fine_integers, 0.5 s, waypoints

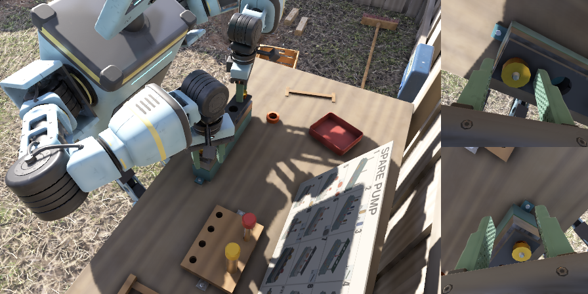R 451 -144 161, 0 -1 -100, -63 -77 0, 46. L 374 149 123, 0 0 -100, 31 -95 0, 46. Base. Camera 735 -527 784, -35 53 -77, 84 54 -1
45091,-14393,16098,29535,-10558,13,4626,37428,14883,12333,-31007,-4853,54,4589,0,0,0

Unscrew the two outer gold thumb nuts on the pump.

39378,-9138,14598,27744,-14692,-11,4626,37448,14885,12441,-31023,-4807,75,4588,-79,28,0
